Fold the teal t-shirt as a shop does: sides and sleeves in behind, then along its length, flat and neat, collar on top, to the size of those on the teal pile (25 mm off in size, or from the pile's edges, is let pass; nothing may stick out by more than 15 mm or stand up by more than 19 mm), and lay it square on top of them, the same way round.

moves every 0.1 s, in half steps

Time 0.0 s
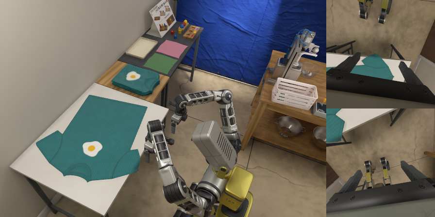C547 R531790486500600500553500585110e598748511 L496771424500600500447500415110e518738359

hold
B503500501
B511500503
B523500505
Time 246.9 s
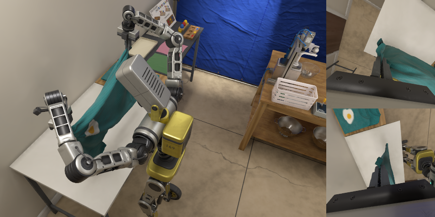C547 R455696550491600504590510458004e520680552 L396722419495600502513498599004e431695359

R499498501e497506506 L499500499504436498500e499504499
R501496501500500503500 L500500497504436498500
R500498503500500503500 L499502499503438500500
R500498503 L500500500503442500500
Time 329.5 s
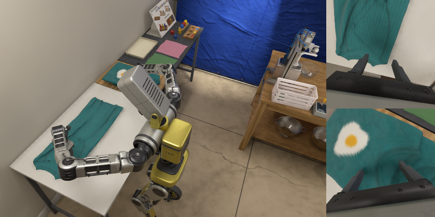C547 R456831646480586547592500539100e518755578 L366813449494600503591507459066e403743386

hold
hold
R506498500 L500500500500496500500
R504488498 L500500500500492500500
R501478499497500500500 L499500499500488500500
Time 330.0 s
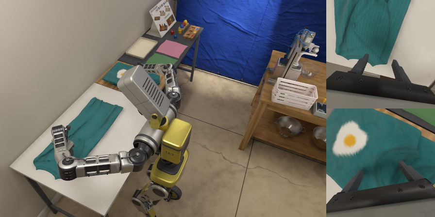C547 R457831645481587546592500538101e519755578 L366813449494600503592507461066e403743386

R497472500 L500500497500488500500
R497474500 L500502497501486499500
R497476497499500499500 L500502500501484499500
R497476497 L500502500501484499500
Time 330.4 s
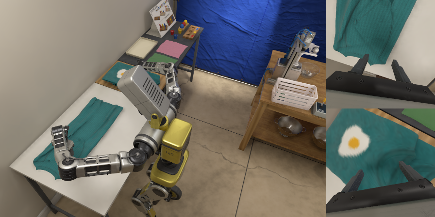C547 R456825645481587545592500539101e520753578 L366814449494600503596506471066e403743385

R497480497499500499500 L500502500499484499503
R496484493496496499500 L500504497499482499500
R494488489494492497497 L500504497501482499500
R491490480493488496500 L500504497501480499500
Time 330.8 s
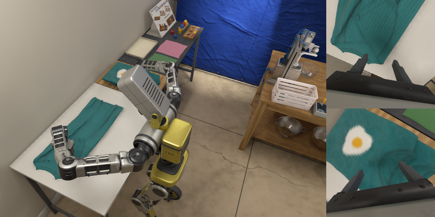C547 R455822644481588543591500541101e520751578 L366814448495600502599505484069e403743386

R486492471491486495500 L500506500501480499503
R482492461490486493500 L500506500500480500500
R477492454490486493497 L500506497499478499500
R473492444490484493500 L500506497500478497500
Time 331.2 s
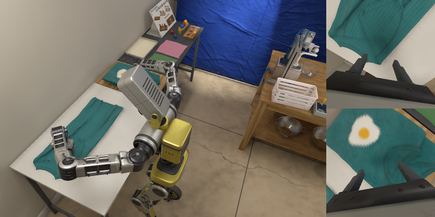C547 R452820636481592535586499550095e520750578 L366815448495600501600505499072e403744386

R471494437490484493500e493488499 L500508497501478499503
R467494430490484493500e490486499 L501510499501478499500
R465494426490484493497e487490499 L500510497500476497500
R465496423488482492500e482494499 L500510497500476497500
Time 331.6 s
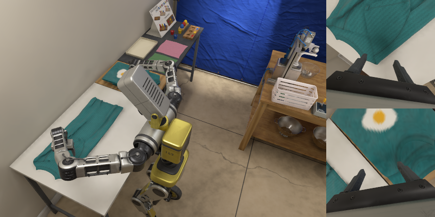C547 R445818621482595526580499561092e518748578 L366817448497600501599503516075e403745386

R465498423488482492500e480494498 L500510497500476500503
R465498423490482493500e474490498 L500508497500476500500
R467500427490484493500e473490497 L500508497501474499500
R467502427491484492500e472494495 L500510500501474499500
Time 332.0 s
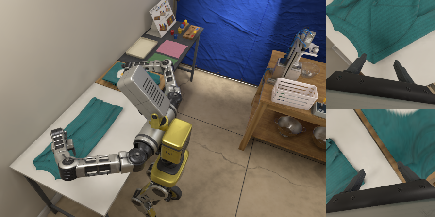C547 R438818605484597516571500570092e513746577 L366819447497600501594502534078e403745386

R467506427491484492500 L500512497500476497503
R464508422493486493500 L500512497500476497500
R464512422494486492500 L500514497500476500500
R463514419494486492500 L500516500500476500500
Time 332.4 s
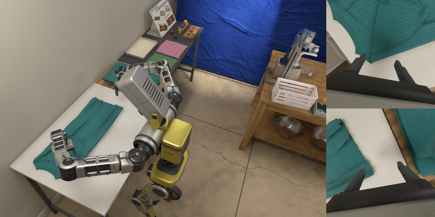C547 R430819589489599510563499578092e505746576 L366822447499600501586501551081e402747387

R464518422494486492500 L500516500500478500503
R466520425496486493500 L500516497500478500500e499498504
R468520429494486495500 L500518497500478500500
R471520437494486495500 L500518497500478500500
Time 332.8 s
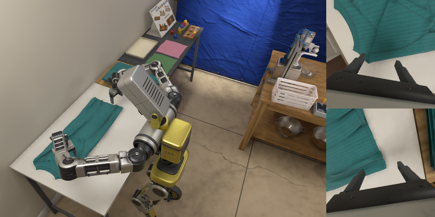C547 R423823573493600505554499584092e495747573 L366825446499600501577501564084e402747388

R477522448496488493500 L500520497500478500500
R482520461496488493500 L499520499501478499500
R488520469494488495500 L501520499501480499503
R491520478497492497500 L501518499500482500500
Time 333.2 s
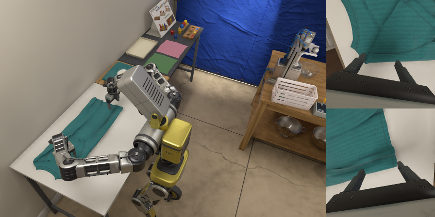C547 R419828564498600501547500588092e488749570 L366829446499600501565500576084e402749388

R492520482499496499500 L501518499499482499504
R494520486 L500520497499482499500
R494520489500496500500 L499520499500484500500
R495522490 L499518499500484500500
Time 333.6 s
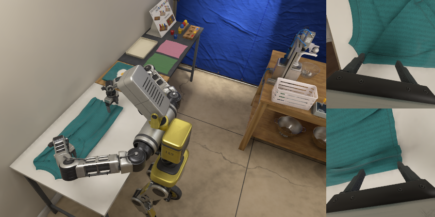C547 R417832561499600500544500590092e485752568 L366834445500600500555500583088e402751389

R497522492499496499500 L501516499500484500500
R497520494 L501516499500486500500
R497518494500498500500 L501514499500488500503
R498518496 L499514499500488500500
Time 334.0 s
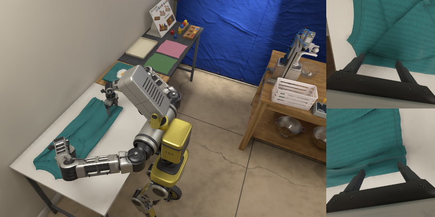C547 R417837559500600500542500591092e483754567 L366837445500600500546500589091e402753389

R500516500500498500500 L499512499500490500500
R500514500 L500512500500494500500
R500512500 L500512500
R500512500 L500512500
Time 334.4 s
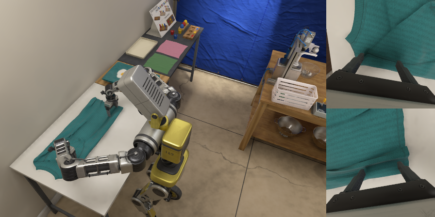C547 R417840559500600500541500591092e483756567 L366840445500600500541500591091e402754390

R500514500 L500514500
R500516500 L500516500
R500518500 L500518500
R500518500 L500516500
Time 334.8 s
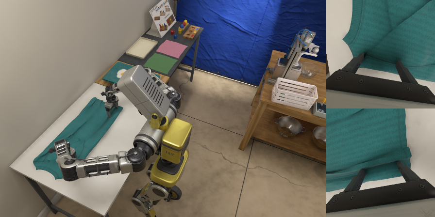C547 R417843559499600500542500591092e482758566 L366843445500600500541500591091e401756391

R500516500 L500516500
R500512500 L500514500500500500497
R500510500500500500497 L500510500500500500509
R500508500 L500506500
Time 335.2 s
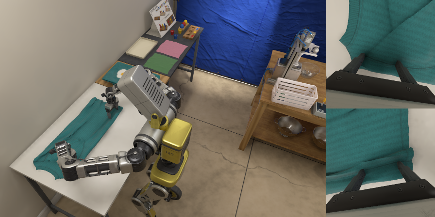C547 R417845559500600500542500591091e481759566 L366845445500600500541500591089e401757392

hold
hold
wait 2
R506506497 L504504498
R510506495 L510504495
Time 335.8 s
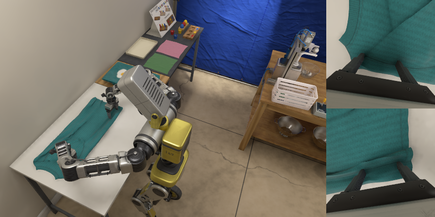C547 R417845559499600500541500591089e481759566 L366846445500600500541500591090e401757391

R515506495e506494505 L514504494
R518506495e506492505 L517504491
R521506492 L518504490
R522506491 L518504490
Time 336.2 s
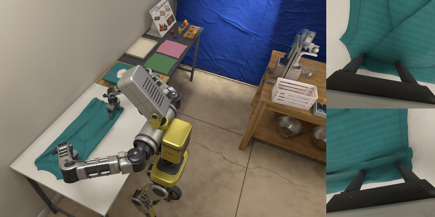C547 R420845557499600500541500591089e483757567 L369846444500600501541500591090e402757389

R522506491 L521504489
R522506491 L522504488
R525506491 L522504488
R525506491 L522504488
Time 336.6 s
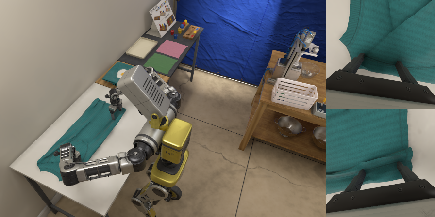C547 R424845555499600500541500591089e486756569 L374846442500600501541500591090e403756385

R524506492 L522504488
R524506492 L519504488
R521506492 L518504490
R521506492 L517504491
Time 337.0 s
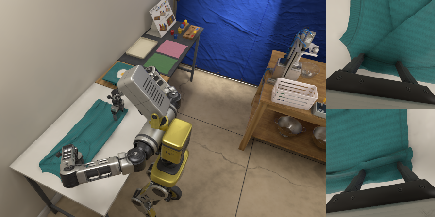C547 R428845554499600500541500591089e489756570 L377846440500600501541500591090e403755382

R517506494 L515504492
R515506495 L512504493
L508504494
hold
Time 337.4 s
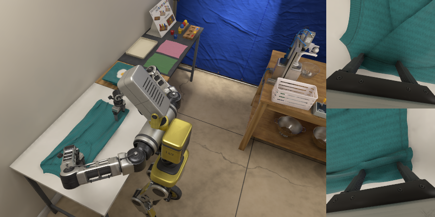C547 R430845553499600500541500591089e491755571 L379846439500600501541500591090e404755381

hold
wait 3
R510506495 L508504494e499492501
R517506494 L515504492e501492496
R522506491 L520504491
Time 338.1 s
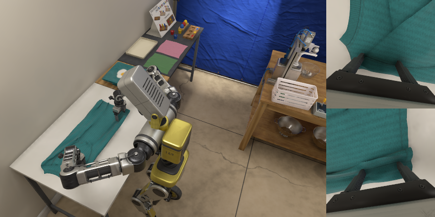C547 R432845552499600500541500591089e492755572 L381845438500600501541500591090e404754380

R525506491 L521504489
R527506489 L525504488
R527506489 L526504486
R529506489 L528504485
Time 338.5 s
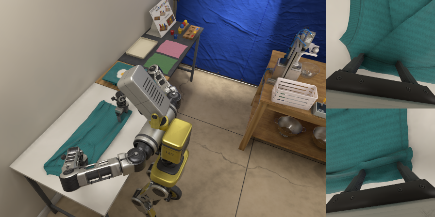C547 R436845550499600500541500591089e495755573 L386846436500600501541500591090e405753377

R531506488 L529504483
R535506486 L532504483
R536506485 L532504483
R536506485 L535504483
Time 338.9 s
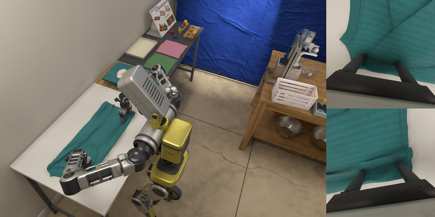C547 R443845547499600500541500591089e499754574 L392846433500600501541500591090e407753373

R536506485 L535504483
R538506483 L536504482
R539506485 L536504482
R539506485e516496504 L536504482e513512474
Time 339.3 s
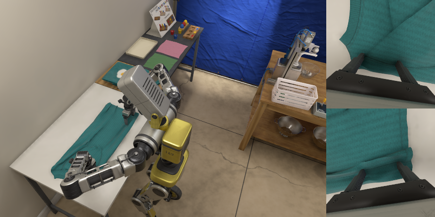C547 R450846544499600500541500591089e503754576 L399846430500600501541499591090e409753369

R538506483 L536504482
R538506483 L536504482
R539506485 L536504482
R539506485e524512503 L536504482
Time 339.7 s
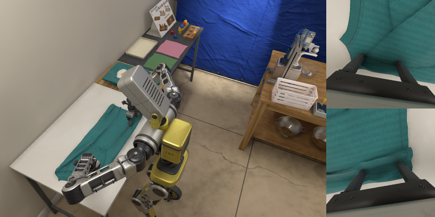C547 R457845541499600500541500591089e507753577 L406846427500600501541499591090e411755364

R536506485e528516505 L535504483
R535506486e526518502 L532504483
R532506486e520510502 L531504485
R531506488 L531504485
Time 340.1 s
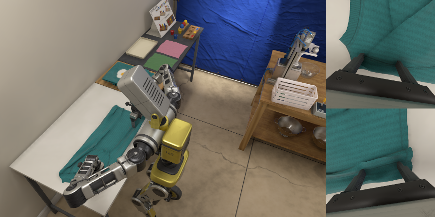C547 R463846538499600500541500591089e512756577 L413846424499600501541500591090e413755361

R531506488 L528504485
R528506488 L525504488e512514484
R527506489 L522504488
R522506491 L521504489
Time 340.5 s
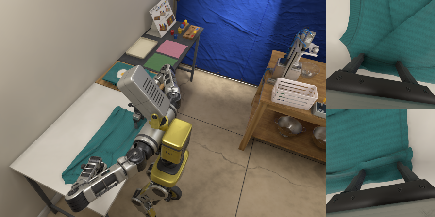C547 R468846536499600500541500591089e516756578 L417846421500600501541500591090e416757357

R520506494 L518504490
R514506497
hold
R504506498
hold
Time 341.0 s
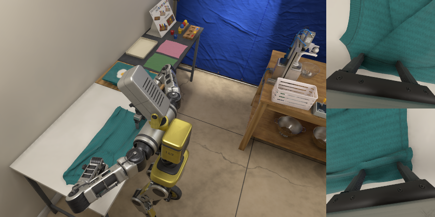C547 R470846535499600500541500591089e517756578 L419846421500600501541499591090e417757356

L503504497
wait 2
R503494500 L501492499
R503480500500500497493 L501478499499500499490
R500468500 L500466500500500500490
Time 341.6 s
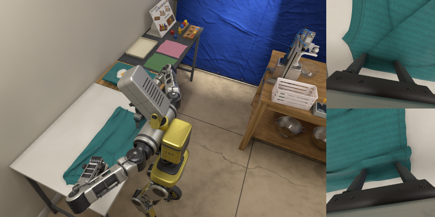C547 R470843535500600500541500591082e518756578 L419843420500600500541500591080e418757355

R499460499500500500490 L500460503500500500491
R496454496 L499454507
R490450493500500500486 L498450514500500500487
R483448489 L495448520
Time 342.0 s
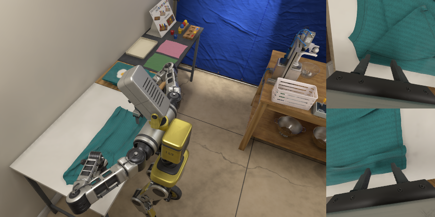C547 R468833534500600500541500591058e520753578 L419832422500600500541500591058e419754354

R480448487500500500486 L494446524500500500485
R477450487 L495448528
R475452485500500500486e473474497 L497452530500500500487e482478525
R471456481 L494458533e478472532
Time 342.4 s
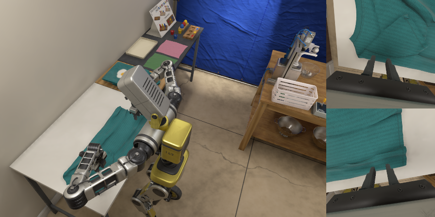C547 R463822531500600500541500591030e516748578 L418822429500600501541500591030e416750357

R468460478500500500487 L493460537500500500487e477474533
R467464477 L494464541e476480540
R467468477500500500492 L493468543500500500492e477488539
R467472477 L491472541e479486543
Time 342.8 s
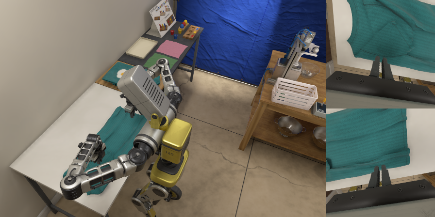C547 R456814526500600500542500591007e507743576 L416814437500600500541500591008e411745365

R468476478500500500492 L494478538500500500492
R472480480 L494482536
R475486482 L495486531
R486492489 L498492520
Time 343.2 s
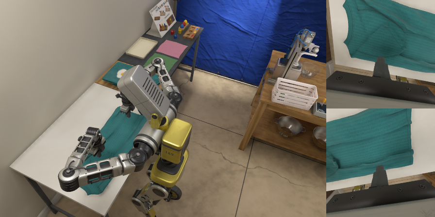C547 R451811522500600501542500591000e499741574 L415810444500600500541500591000e407743373

hold
hold
hold
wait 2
B499500499
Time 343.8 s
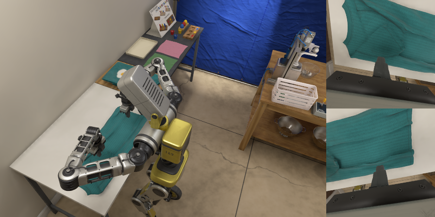C547 R451810522500600500542500591000e499741574 L415810445500600500541500591000e407743374

B498500494
B497500487
R500500500 B496500480
B494500474
